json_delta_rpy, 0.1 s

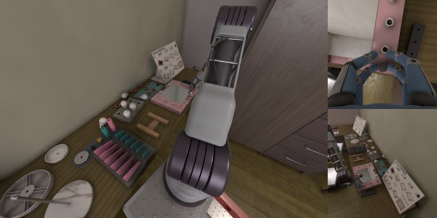R 662 -589 58, 36 15 -92, 37 -93 0, 18, tips 18 -18 146, 18 17 146, -18 18 147, -18 -18 147. Base. Camera 296 133 571, 49 -50 -72, -71 -70 0

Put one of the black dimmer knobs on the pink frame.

{"arm": {"position": {"x": -0.1, "y": 0.1, "z": -0.5}}}
